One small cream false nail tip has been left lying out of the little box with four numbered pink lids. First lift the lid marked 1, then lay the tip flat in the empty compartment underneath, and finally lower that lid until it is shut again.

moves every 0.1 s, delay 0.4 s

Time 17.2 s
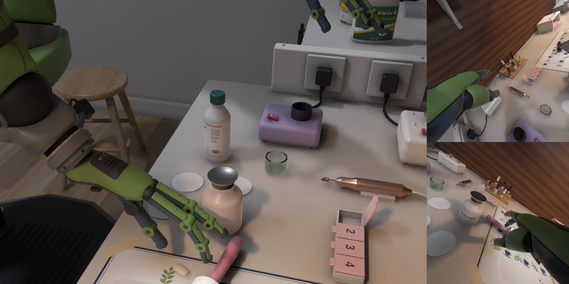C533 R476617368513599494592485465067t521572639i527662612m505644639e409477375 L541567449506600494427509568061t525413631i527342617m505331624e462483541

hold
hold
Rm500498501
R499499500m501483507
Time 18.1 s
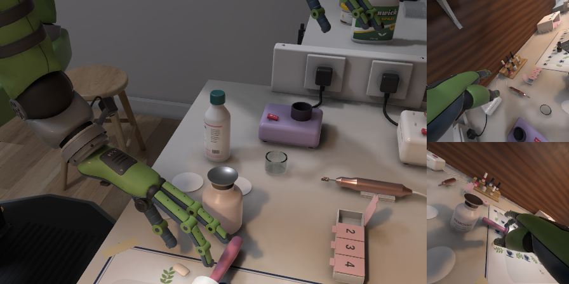C533 R479618370517598490584480450064t521572639i527662612m506639641e417479382 L541567449506600494427509568061t525413631i527342617m505331624e462483541

Rm500494499
Rm500494499
Rm500494499
Rm500494498
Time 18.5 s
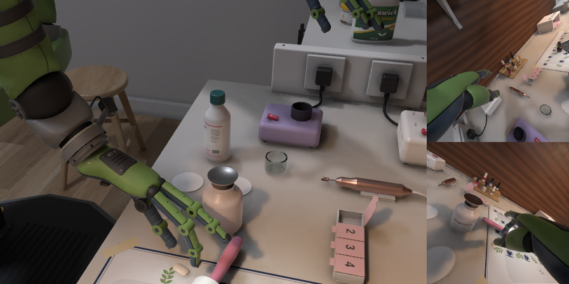C533 R479618370517598490584480450054t521572639i527662612m506619647e416479382 L541567449506600494427509568061t525413631i527342617m505331624e462483541

hold
hold
R500504500t500503499
R501510500500499500500
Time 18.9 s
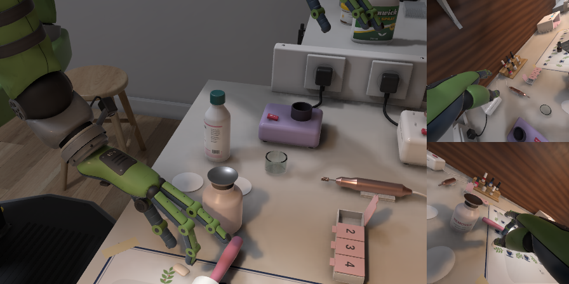C533 R479618370517598490584480450050t521572639i527662612m506612645e416479382 L541567449506600494427509568061t525413631i527342617m505331624e462483541

R501514500t500502499
R501515500t500499500
R500512500t500499501
R499510500t500501500
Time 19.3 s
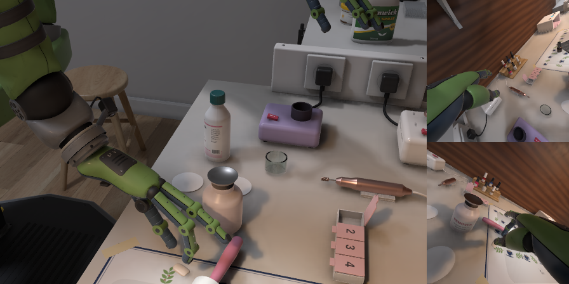C533 R479619370517598490584480450047t521573639i527662612m506608644e417479382 L541567449506600494427509568061t525413631i527342617m505331624e462483541

R500508500
R499507500t500499500
Rt500498501
R499502501t500499500
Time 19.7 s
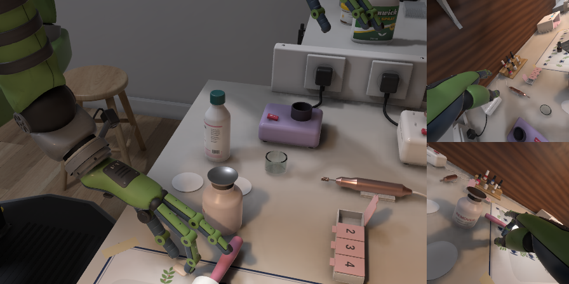C533 R479624370517598490585480450047t521573639i527662612m506608644e420483381 L541567449506600494427509568061t525413631i527342617m505331624e462483541

Rt501502499
hold
Rt501502499
Rt500502499
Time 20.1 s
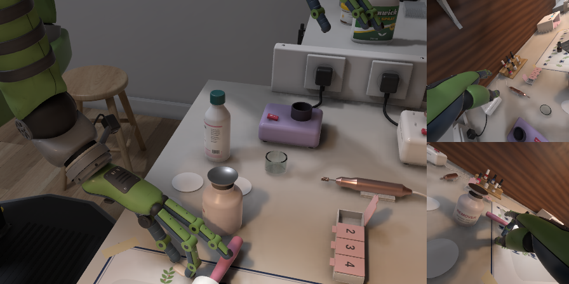C533 R479625370517598490585480451045t522575638i527662612m506608644e422485380 L541567449506600494427509568061t525413631i527342617m505331624e462483541

Rt500502499m500492500
Rt500502499m500489500
Rt499498501m500490500
Rt500499501m500490500
Rt500502499m501490500
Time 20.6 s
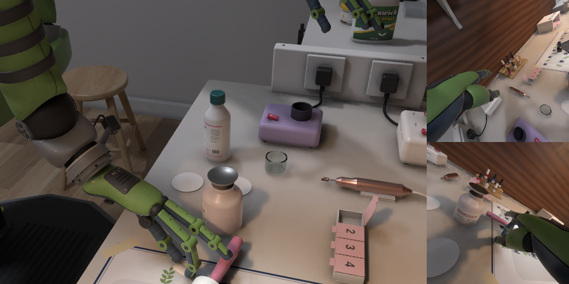C533 R479626370517598490585480451043t523577636i527662612m506608644e423485380 L541567449506600494427509568061t525413631i527342617m505331624e462483541

Rt500502499m501490499
Rm501490499
hold
hold
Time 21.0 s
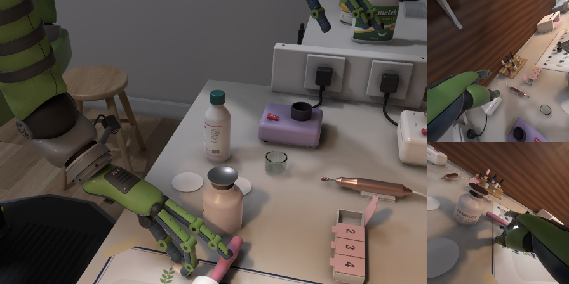C533 R479626370518598490585480451040t522576637i527662612m506600643e423485380 L541567449506600494427509568061t525413631i527342617m505331624e462483541

hold
R499496500
R499492500
R499486500
R499482501
R499482501
